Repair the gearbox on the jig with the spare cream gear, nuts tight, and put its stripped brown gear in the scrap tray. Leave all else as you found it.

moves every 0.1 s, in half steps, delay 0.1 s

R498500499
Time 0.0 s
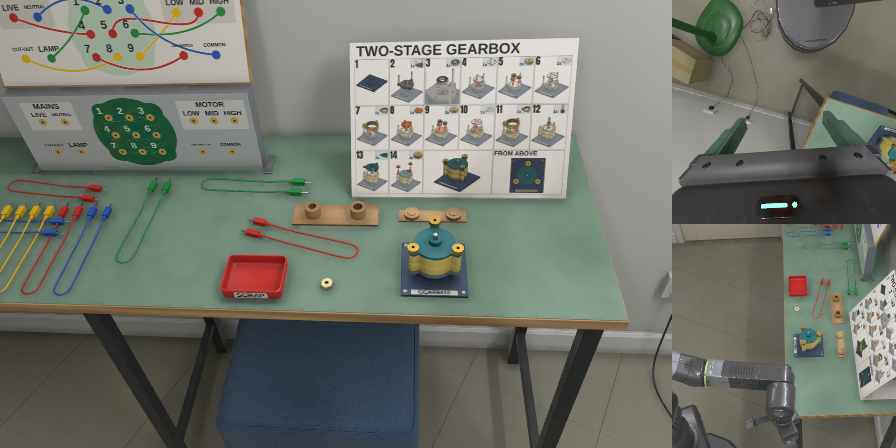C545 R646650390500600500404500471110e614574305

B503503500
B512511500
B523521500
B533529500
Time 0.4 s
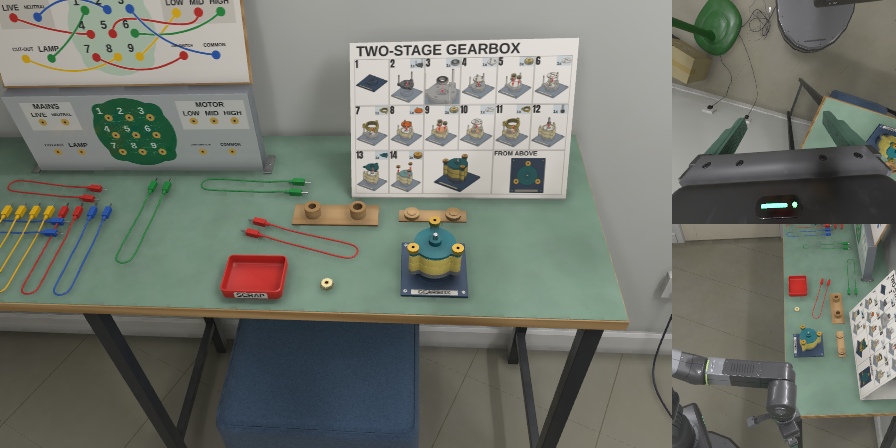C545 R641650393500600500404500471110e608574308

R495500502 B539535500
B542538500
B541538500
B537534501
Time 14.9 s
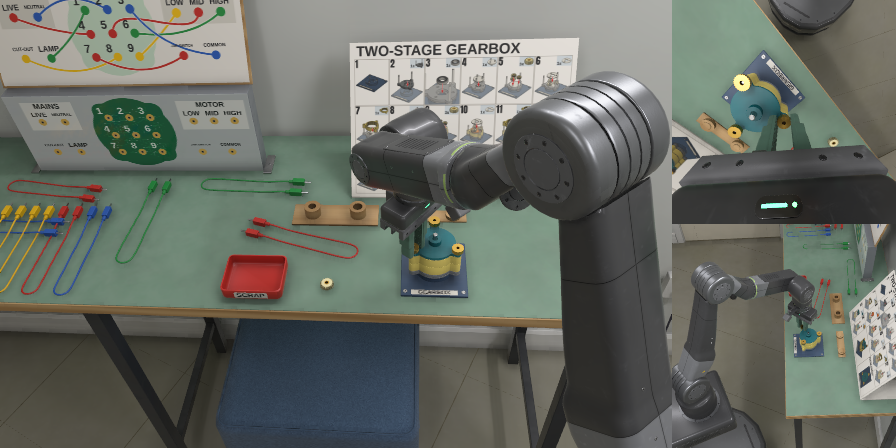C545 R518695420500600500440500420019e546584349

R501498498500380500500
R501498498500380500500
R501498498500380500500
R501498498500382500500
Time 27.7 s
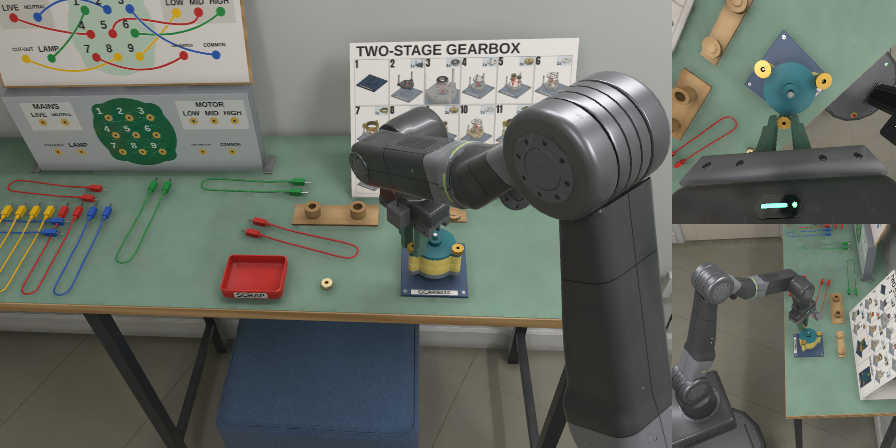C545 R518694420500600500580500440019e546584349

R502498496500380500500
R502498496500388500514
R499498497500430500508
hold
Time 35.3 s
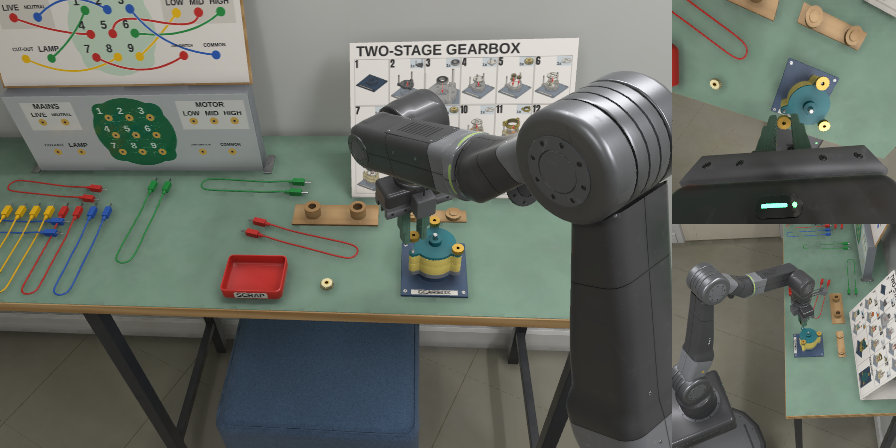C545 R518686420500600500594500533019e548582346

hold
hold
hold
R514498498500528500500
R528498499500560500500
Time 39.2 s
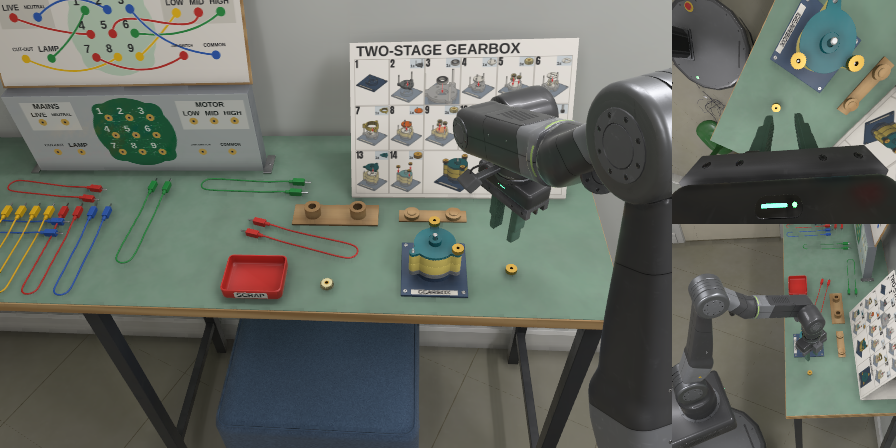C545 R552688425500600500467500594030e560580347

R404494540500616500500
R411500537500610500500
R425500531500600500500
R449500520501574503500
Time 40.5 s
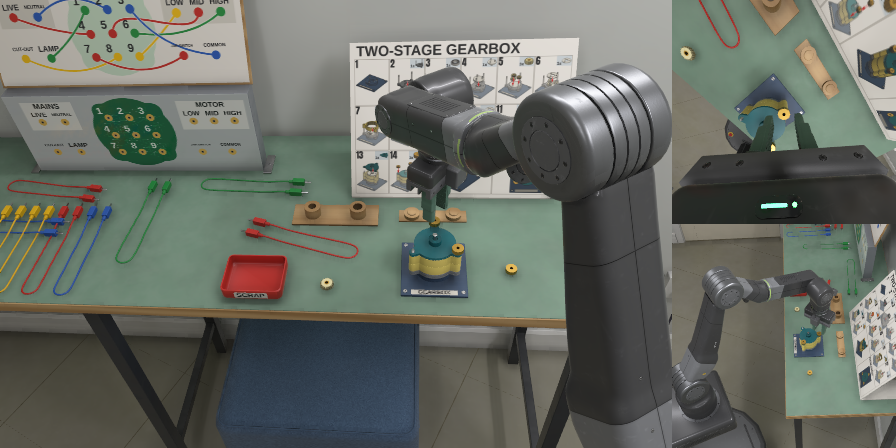C545 R529688435500600500564500577030e550586356

R501528498
R501524498
R501516498
R501506498
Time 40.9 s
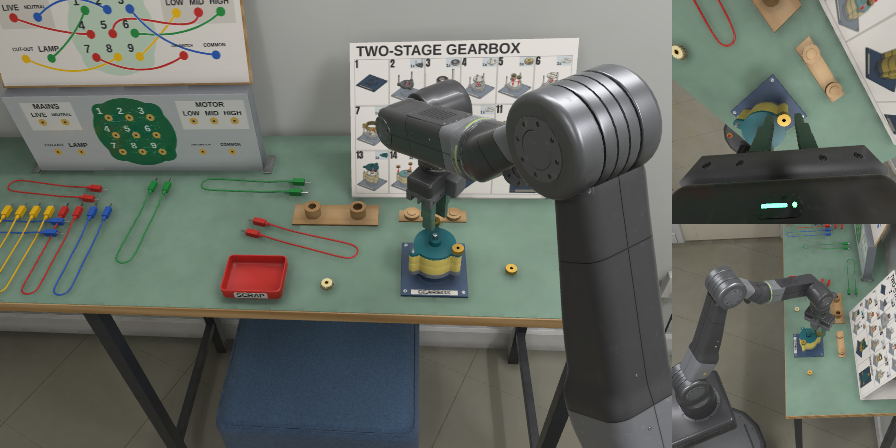C545 R529694435500600500564500577030e549588358

hold
R501498498500500500470
hold
hold
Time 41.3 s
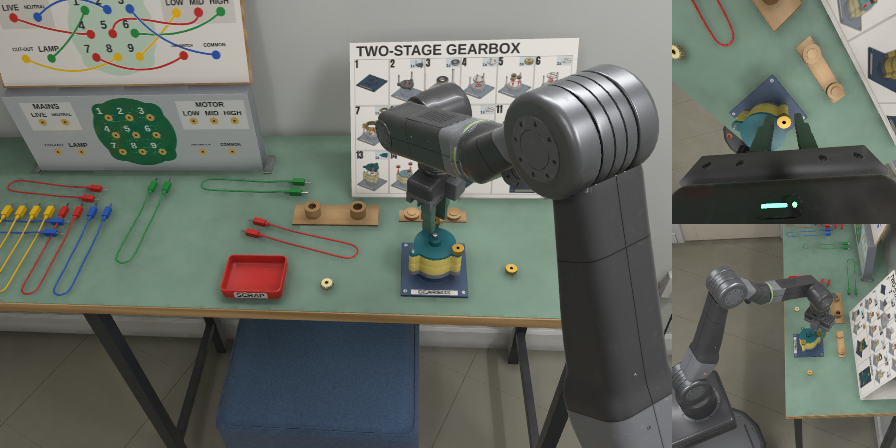C545 R529695435500600500564500577030e548588358

hold
hold
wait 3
R501500498500450500500
R501500498500400500500
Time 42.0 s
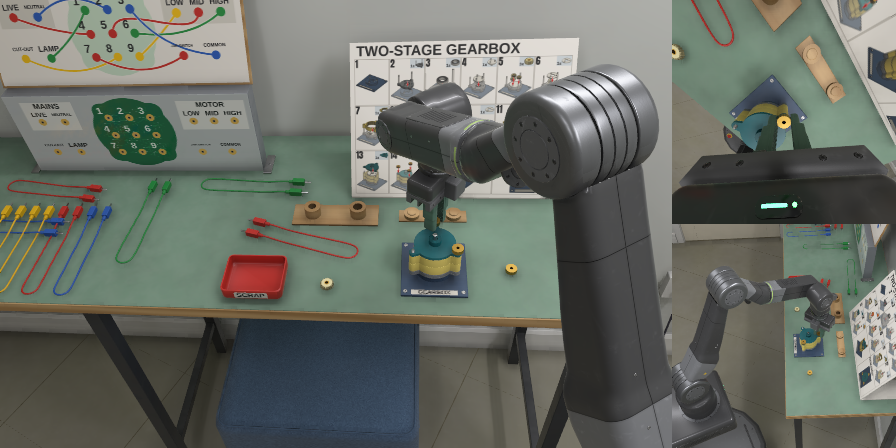C545 R529695435500600500560500580019e548588359

R501500498500382500500
R501500498500382500500
R501500498500380500500
R501500498500380500500
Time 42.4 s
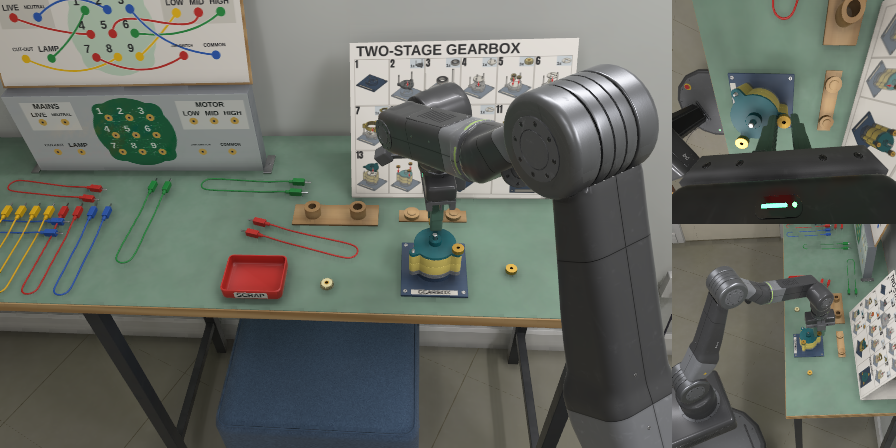C545 R529695436500600500477500597019e548588359

R502500496500380500500
R502500496500382500500
R502500496500382500500
R500500496500380500500
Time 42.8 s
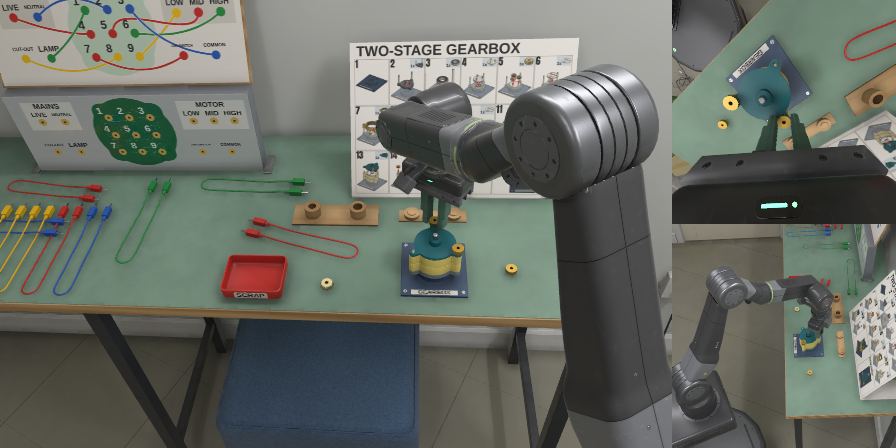C545 R529695436500600500410500543019e549588359

R500500496500380500500
R502500496500380500500
R502500496500380500500
R502500496500382500500
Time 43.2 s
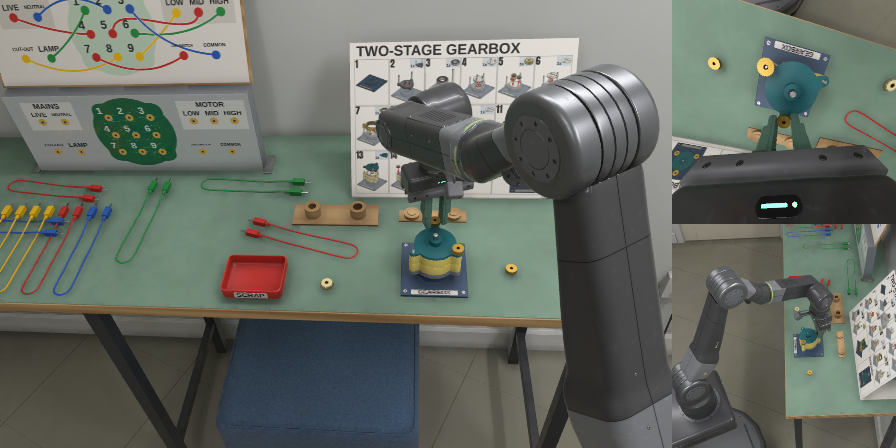C545 R529695436500600500410500456019e549588358

R502500496500382500500
R501500498500380500500
R501500498500380500500
R501500498500380500500
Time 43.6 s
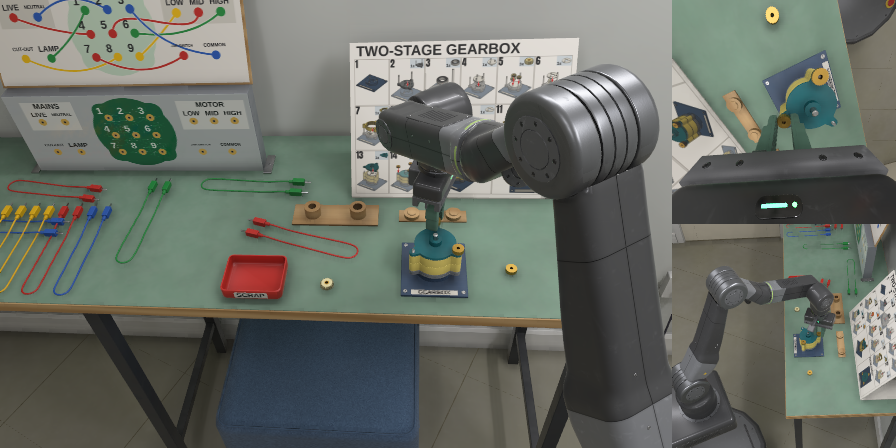C545 R529695435500600500479500402019e549588359

R501500498500380500500
R501500498500382500500
R501500498500382500500
R501500498500380500500
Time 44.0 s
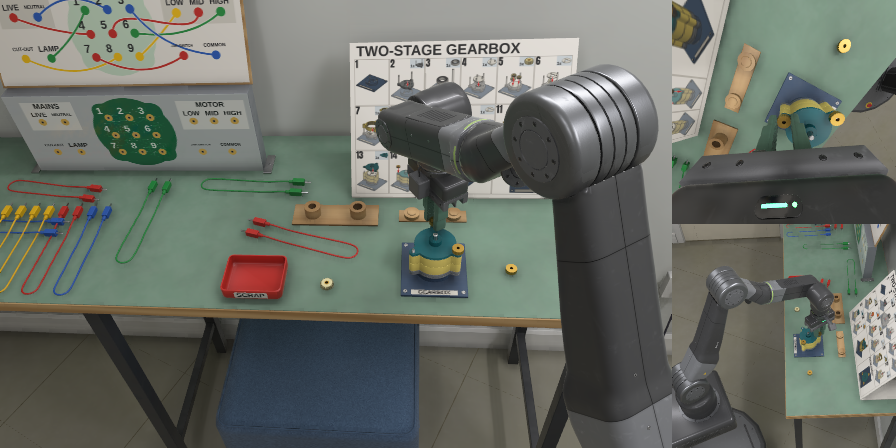C545 R529695435500600500563500422019e548588359

R501500498502380501500
R501500498502388501515
R501500498500430500507
R501500498500476500500
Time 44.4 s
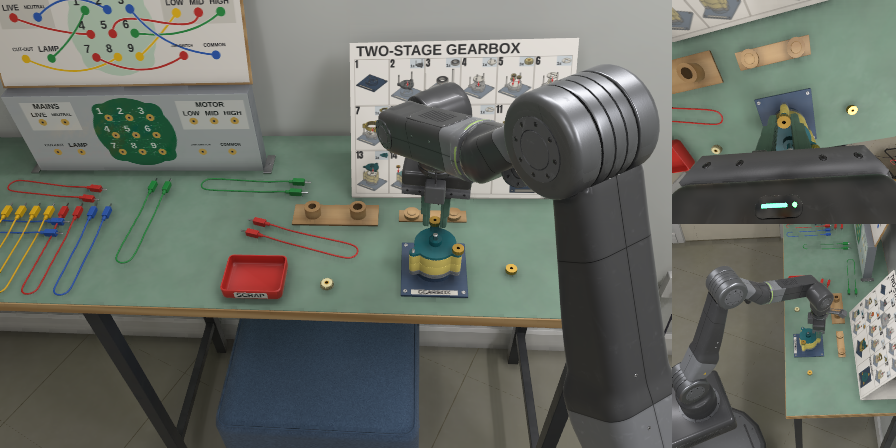C545 R529695435500600500599500488019e548588359

hold
hold
hold
hold
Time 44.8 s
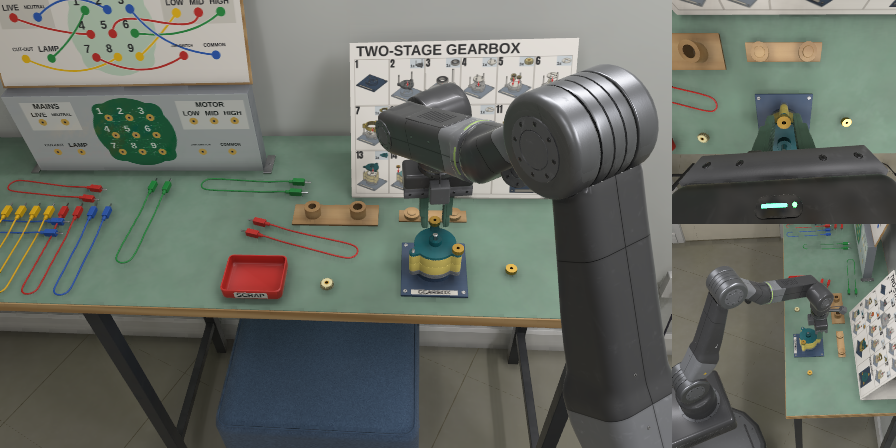C545 R529695435500600500600500498026e548588359

hold
R501498498500550500500
R501498498500600500500
R500498500500618500500
R501498498500618500500
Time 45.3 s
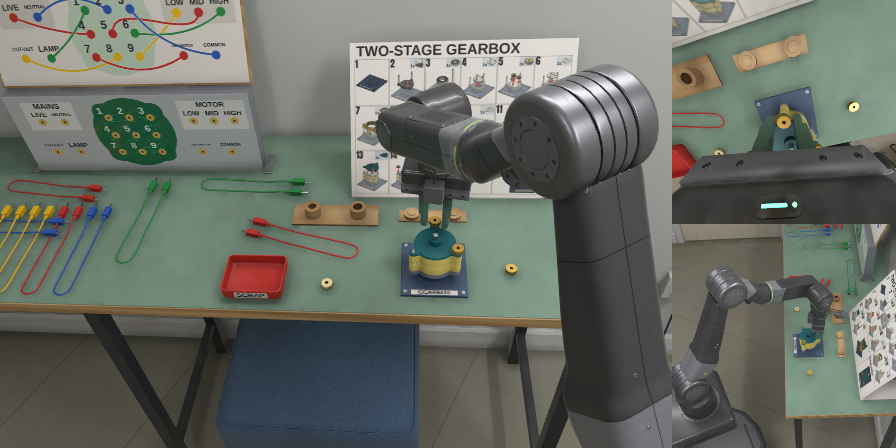C545 R529695435500600500593500463026e548588359

R501498498500618500500
R501498498500620500500
R501500498500620500500
R501500498500620500500
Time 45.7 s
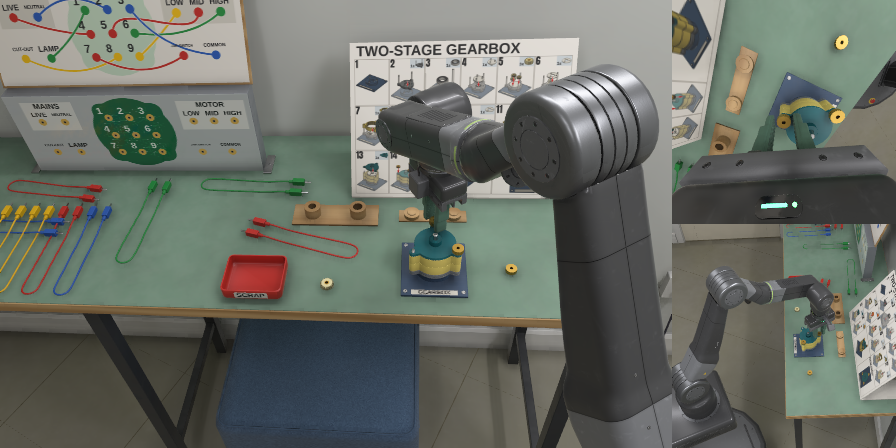C545 R529695435500600500518500402026e549588359

R501498498500618500500
R501498498500618500500
R501498498500620500500
R501498498500620500500
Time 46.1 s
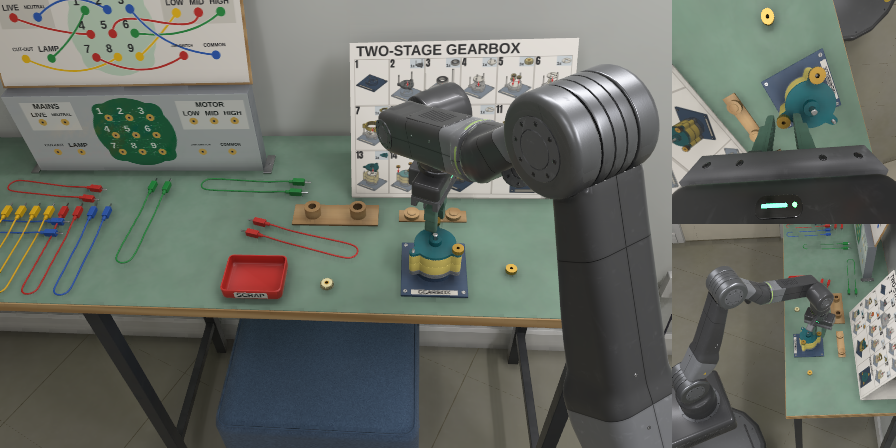C545 R529695435500600500434500425026e549588358

R501498498500618500500
R501500498500618500500
R501500498500620500500
R501498498500620500500
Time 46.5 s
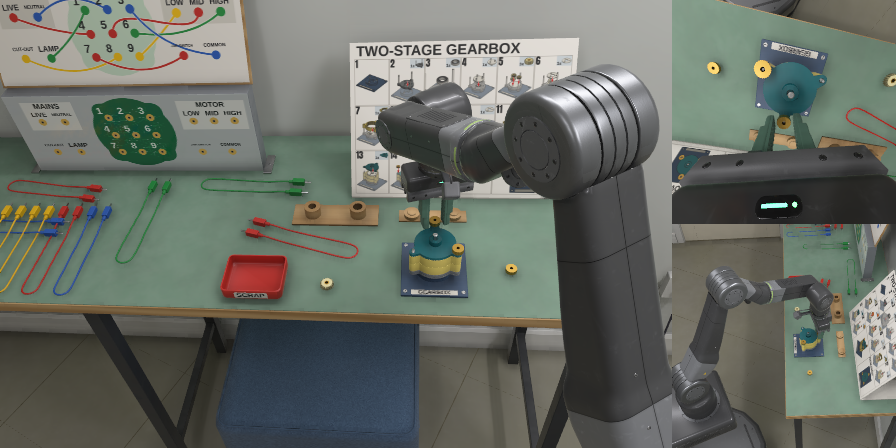C545 R529695435500600500400500504026e548588358

R501498498500620500500
R501498498500620500500
R501498498500618500500
R501498498500618500500
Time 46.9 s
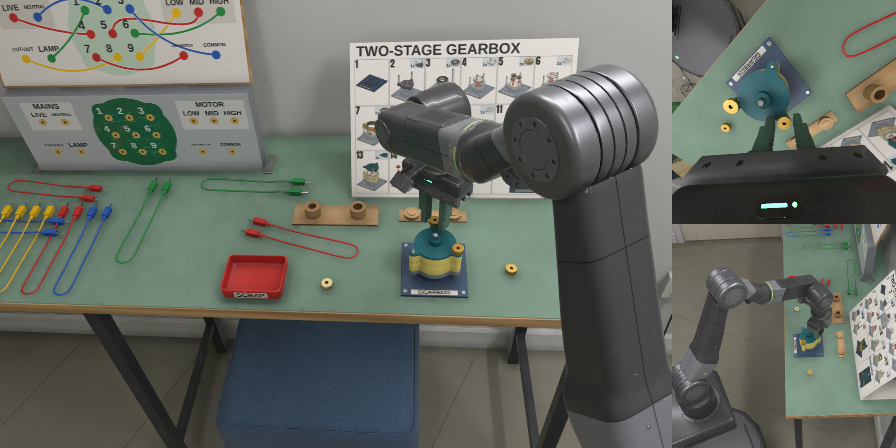C545 R529695435500600500433500574026e548588359

R501500498502620501500
R501500498502620501500
R501498498500620500500
R501498498500610500474
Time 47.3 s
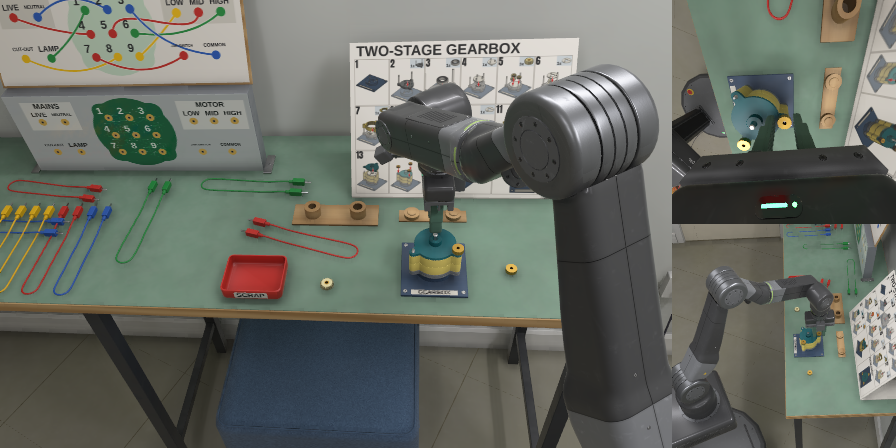C545 R529695435500600500527500596026e548588359

R501498498500568500500
R501498498500524500500
hold
hold
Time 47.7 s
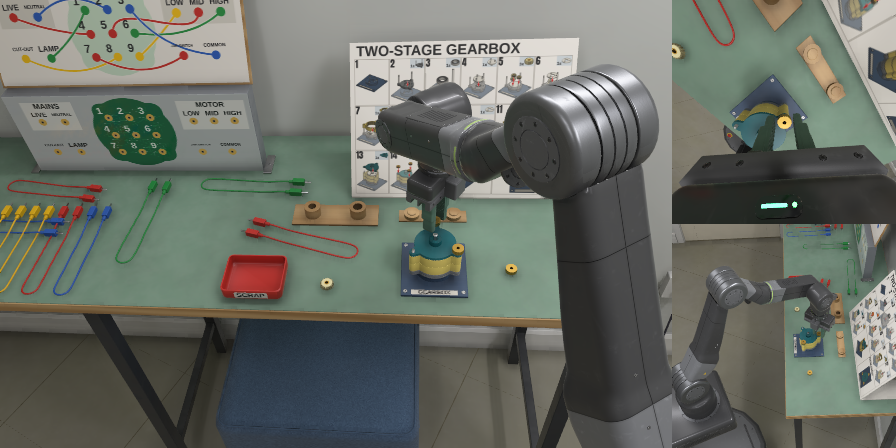C545 R529695435500600500564500577021e548588359

R501500498500500500500
hold
hold
R501500498500450500500
R501498498500400500500
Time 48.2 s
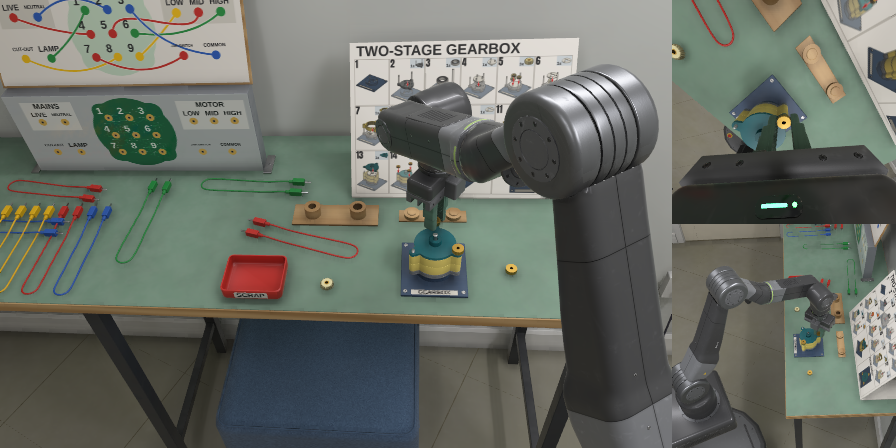C545 R529695435500600500552500585019e548588359

R501500498500382500500
R501500498500382500500
R501500498500382500500
R501498498500380500500
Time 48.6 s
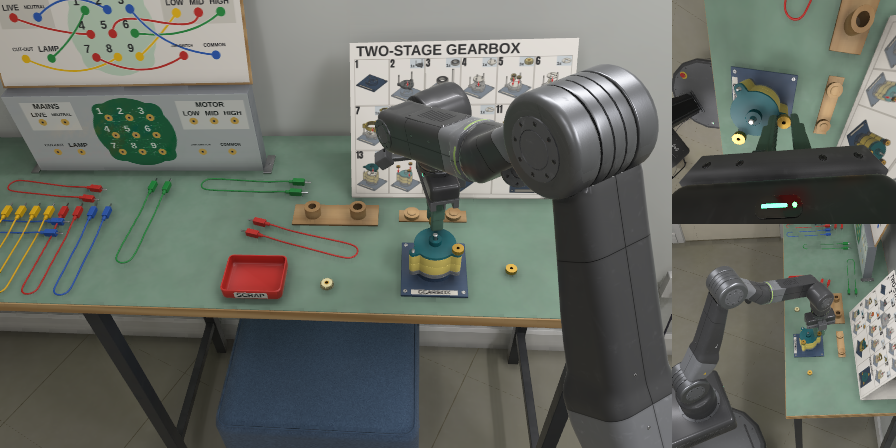C545 R529695435500600500477500597019e548588359

R501500498500380500500
R501500498500380500500
R501500498500382500500
R501500498500382500500
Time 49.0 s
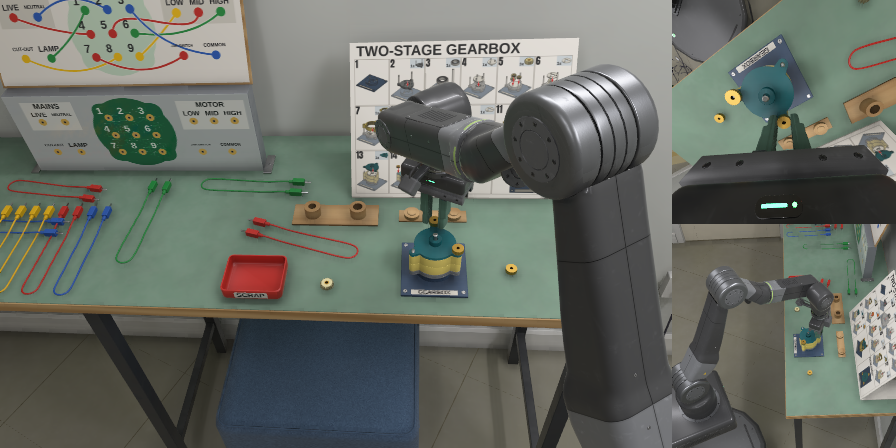C545 R529695436500600500410500543019e548588359

R501500498500380500500
R501500498500380500500
R501500498500380500500
R501500498500380500500
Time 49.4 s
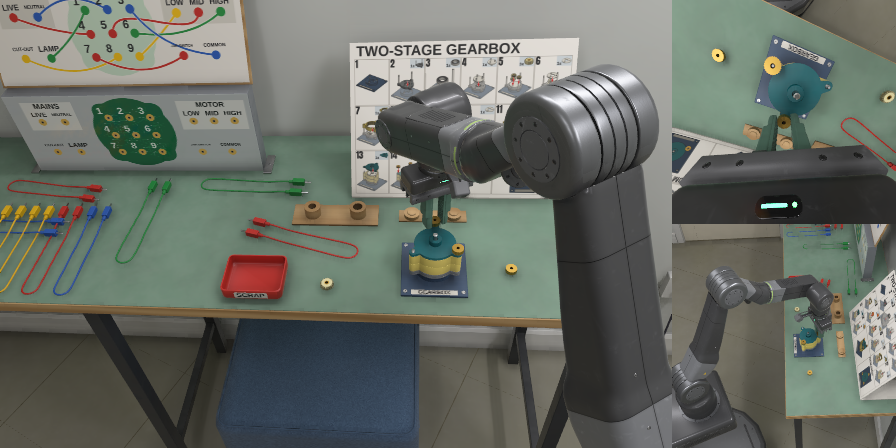C545 R529695436500600500410500456019e548588358

R501498498500382500500
R501498498500382500500
R501498498500380500500
R501500498500380500500
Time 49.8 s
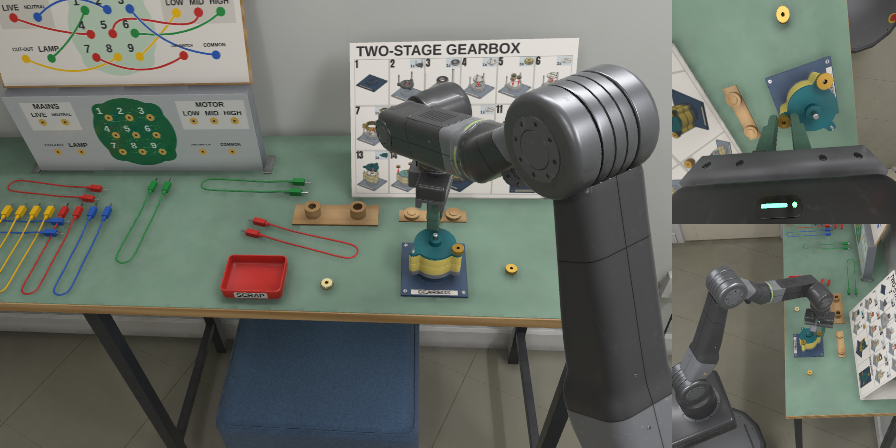C545 R529694435500600500490500401019e549588358

R501500498500380500500
R501498498500380500500
R501500498500382500500
R501500498500382500500
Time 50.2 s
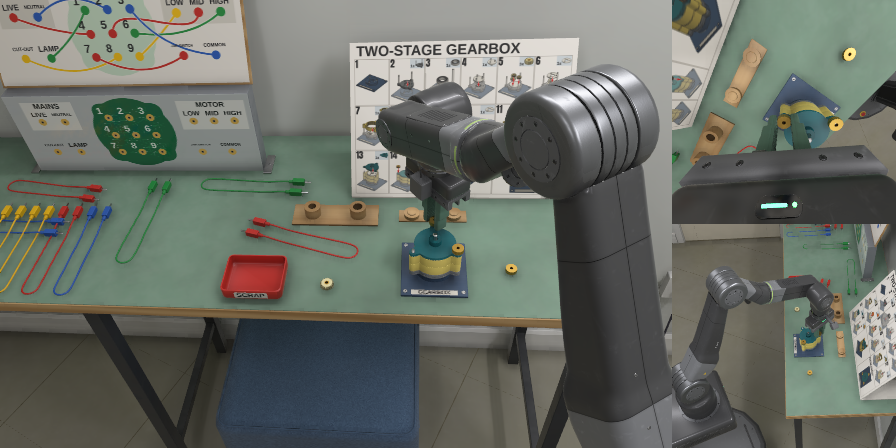C545 R529694435500600500571500430019e549588358

R501500498500380500500
R501500498500388500514
R501500498500430500508
hold
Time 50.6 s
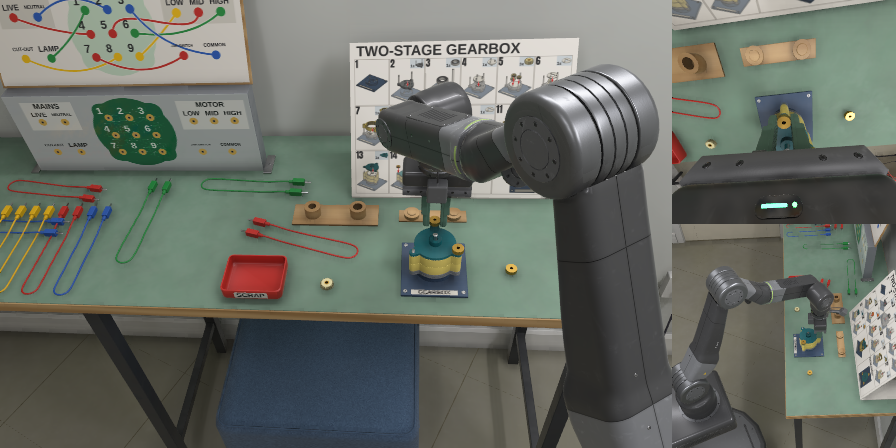C545 R529694435500600500600500497019e549588359

hold
R501500498500500500500
hold
hold
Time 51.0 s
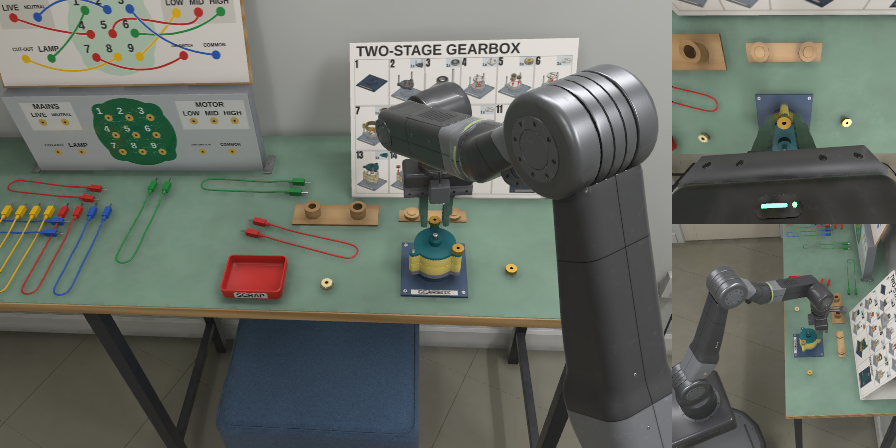C545 R529695435500600500600500499027e548588359

hold
R501498498500550500500
R501498498500600500500
R501498498500618500500
R501498498501618498500
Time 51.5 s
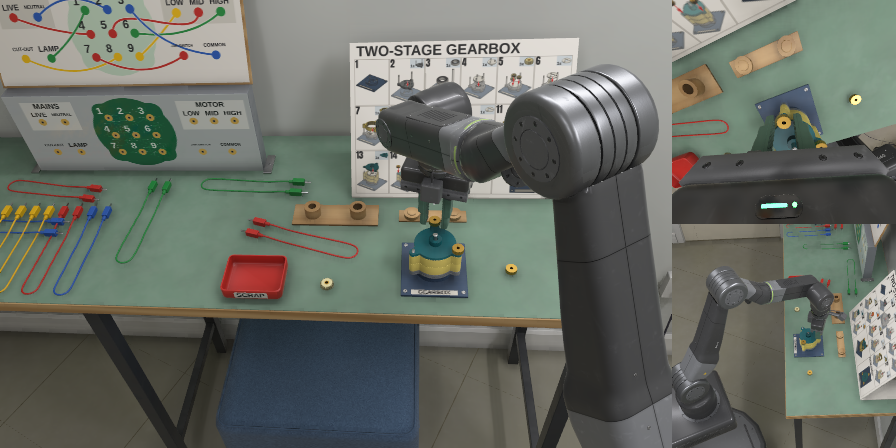C545 R529695435500600500582500443027e549588359

R501498498501620498500
R501498498500620500500
R501498498500620500500
R501500498500618500500
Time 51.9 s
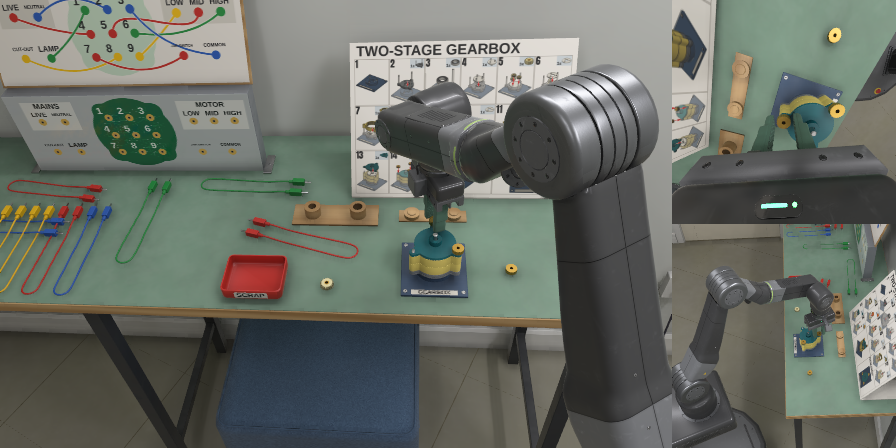C545 R529694435500600500507500400027e548588358

R501500498500618500500
R501498498500620500500
R501498498500620500500
R501498498500620500500
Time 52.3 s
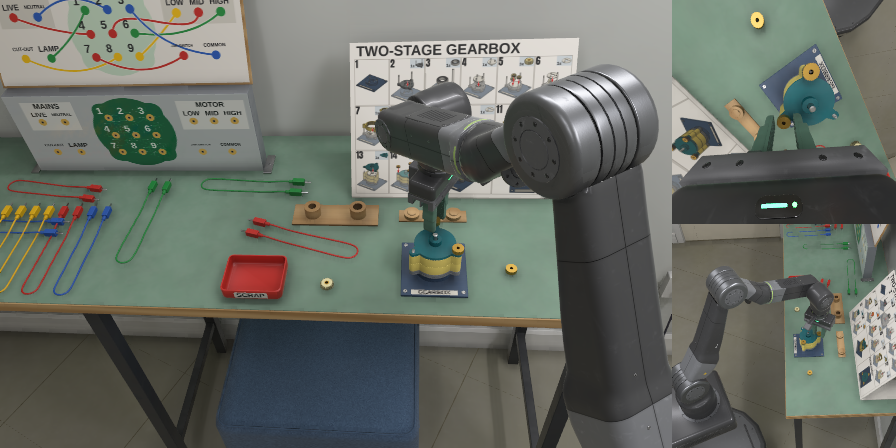C545 R529694435500600500434500425027e548588359

R501498498500620500500
R501498498500618500500
R501500498500618500500
R501500498500620500500
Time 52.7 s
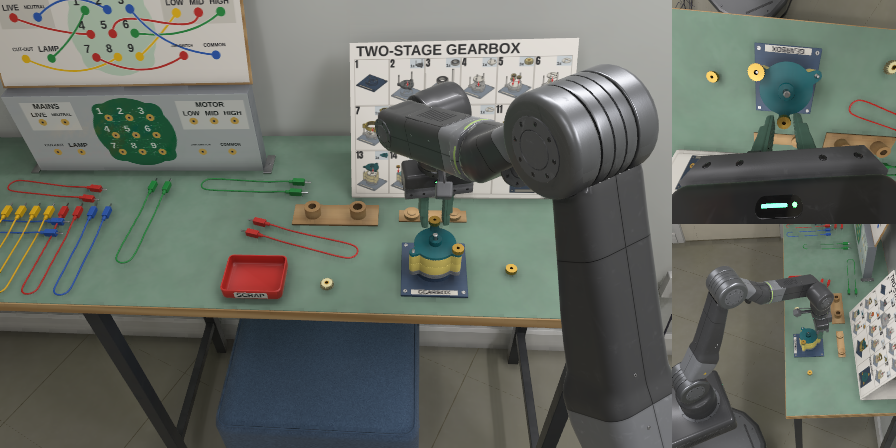C545 R529694435500600500401500516027e548588359

R501498498500620500500
R501498498500618500500
R501498498502618501500
R501498498502620501500
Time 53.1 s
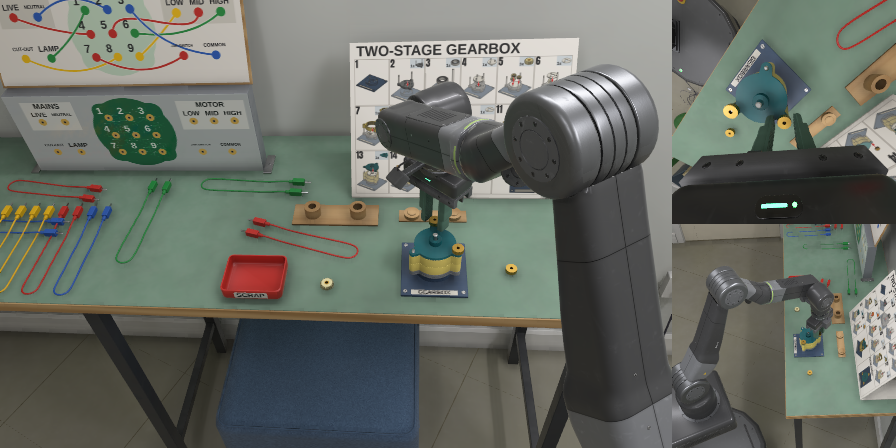C545 R529695435500600500451500587027e549588358

R501498498500620500500
R501500498500620500500
R501500498500618500500
R501498498500610500474
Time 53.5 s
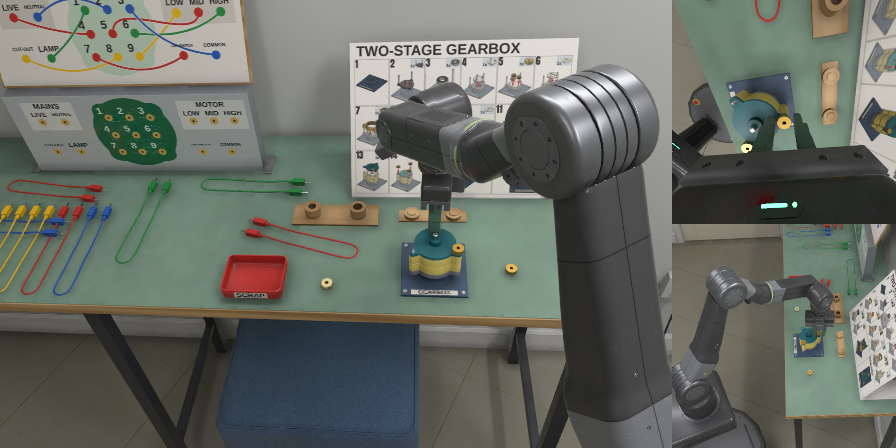C545 R529695435500600500537500593027e549588358

R501498498500570500500
hold
R501498498500504500500
hold
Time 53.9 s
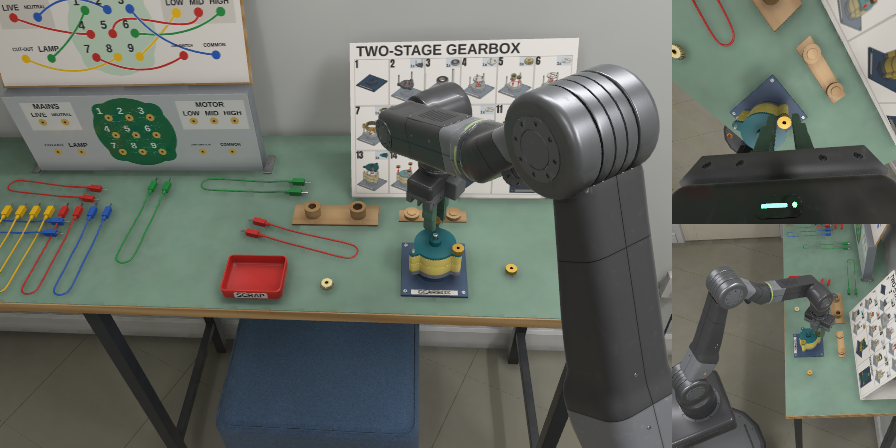C545 R529695435500600500564500577019e549588358

hold
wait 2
R501498498500450500500
R501498498500400500500
R501498498500382500500
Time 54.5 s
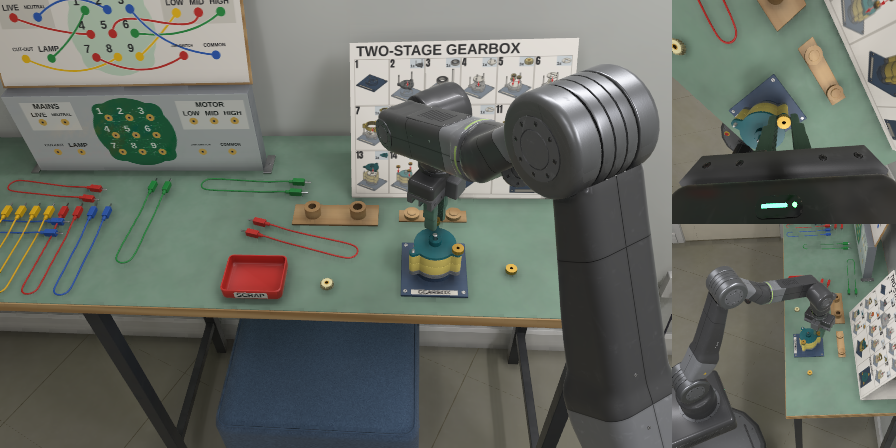C545 R529695435500600500543500590019e549588358

R501498498500382500500
R501498498500380500500
R501498498500380500500
R501498498500380500500
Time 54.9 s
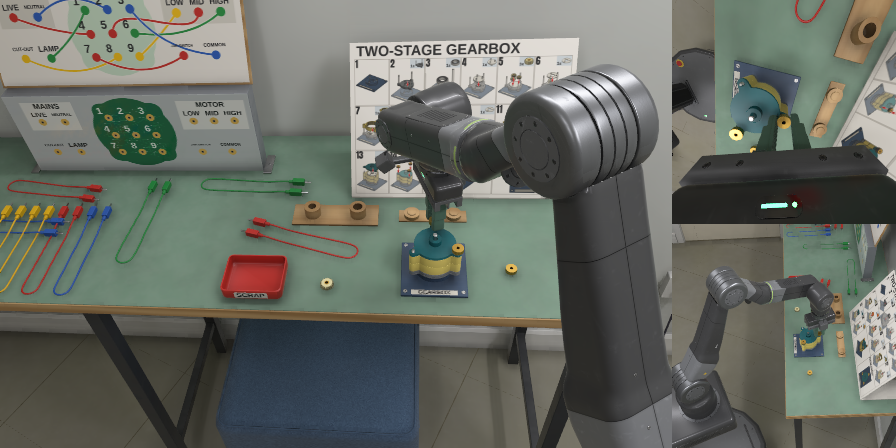C545 R529694435500600500466500594019e548588359

R501498498500380500500
R501498498500382500500
R502498496500382500500
R502498496500380500500
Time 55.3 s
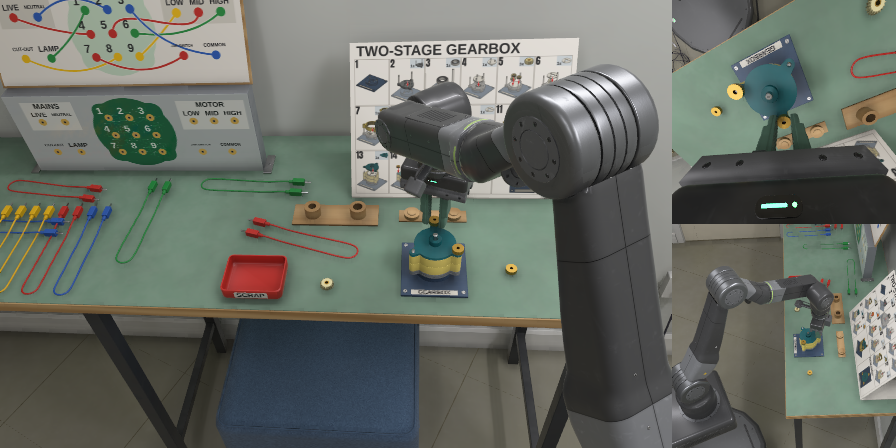C545 R529694436500600500405500532019e548588358

R502498496500380500500
R501498498498380499500
R501498498498380499500
R501498498500382500500
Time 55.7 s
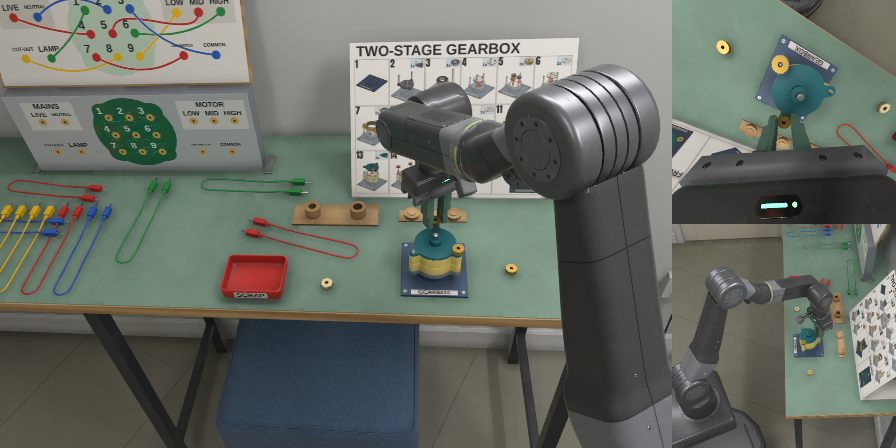C545 R529694435500600500416500446019e549588358

R501498498500382500500
R501498498500380500500
R501498498500380500500
R501498498500380500500
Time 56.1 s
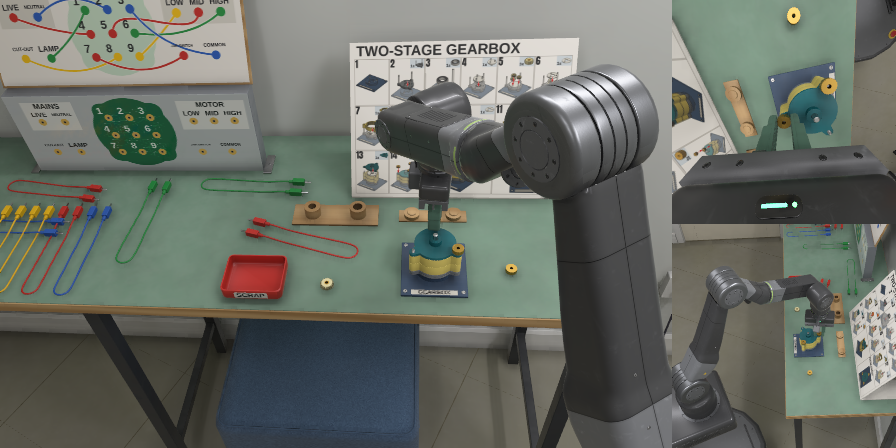C545 R529694435500600500501500400019e548588358

R501498498500380500500
R501498498500382500500
R501498498500382500500
R501498498500380500500
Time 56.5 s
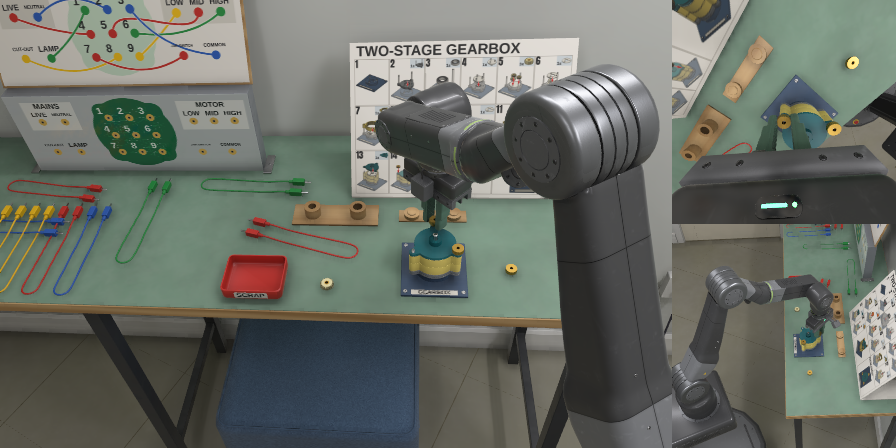C545 R529694435500600500579500438019e549588358

R501498498500388500515
R501498498500430500508
hold
hold
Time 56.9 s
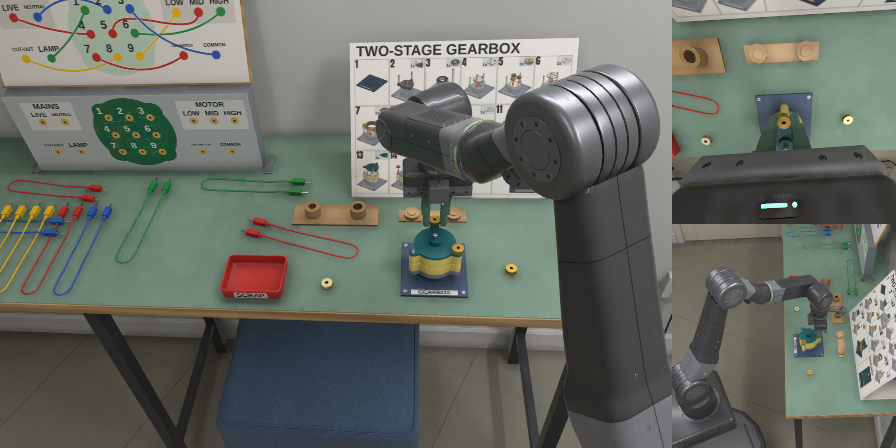C545 R529694435500600500600500498031e549588358

R501498498500500500500
hold
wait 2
R501500498500550500500
R501500498500600500500
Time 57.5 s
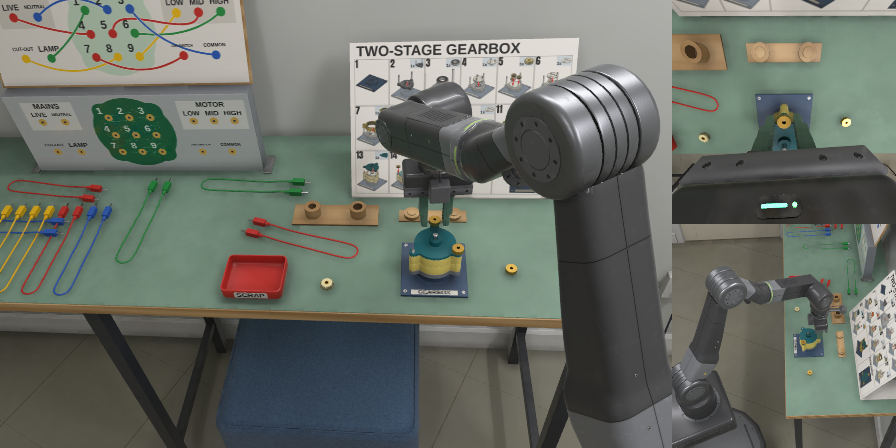C545 R529694435500600500600500499027e549588358

R501498498500618500500
R501498498500618500500
R501498498500620500500
R501498498500620500500
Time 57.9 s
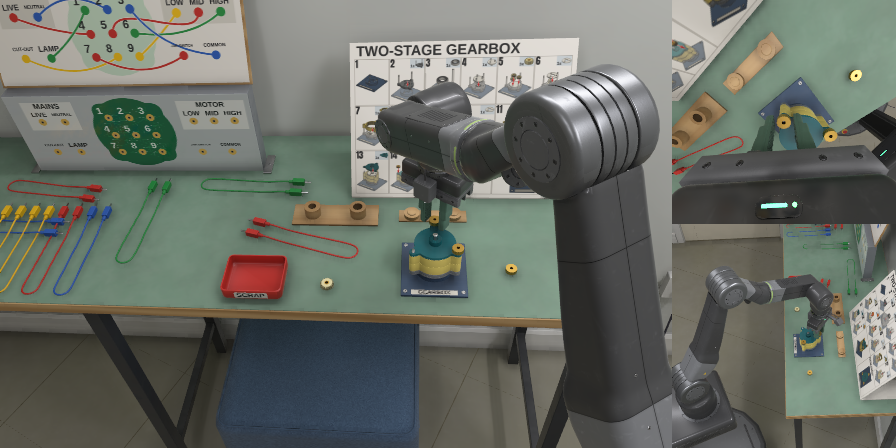C545 R529694435500600500559500419027e548588358

R501498498500620500500
R501498498500618500500
R501500498500618500500
R501500498500620500500
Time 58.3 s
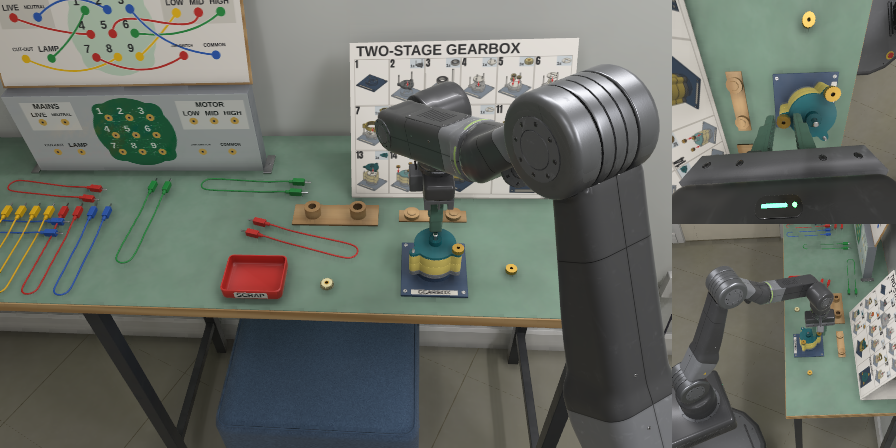C545 R529694435500600500485500401027e548588358

R501498498500620500500
R501498498500620500500
R501498498500620500500
R501498498500618500500
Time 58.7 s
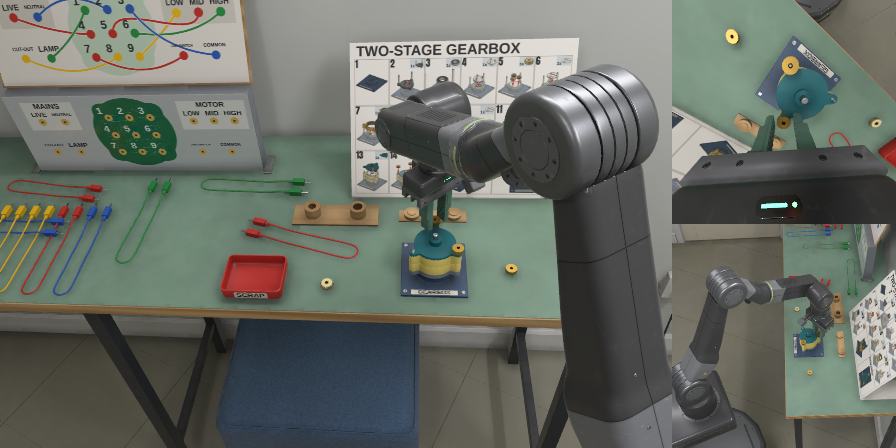C545 R529694435500600500408500461027e548588358

R501498498500618500500
R501500498502620501500
R501500498502620501500
R501498498500618500500
